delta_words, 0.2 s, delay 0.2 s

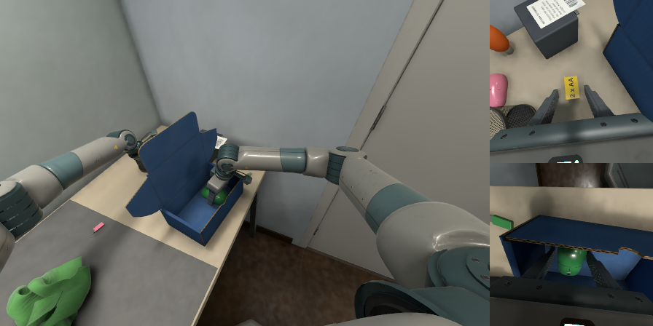R -115 671 486, -26 96 14, -49 0 -87, 80. L -321 644 601, 35 88 32, 68 -1 -73, 65. Base. Camera 694, 0 71 71, 100 0 0

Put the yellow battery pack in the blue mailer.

R right 0 L right 13 down 30 away 11 cw 1 tipleft 1 B500500500
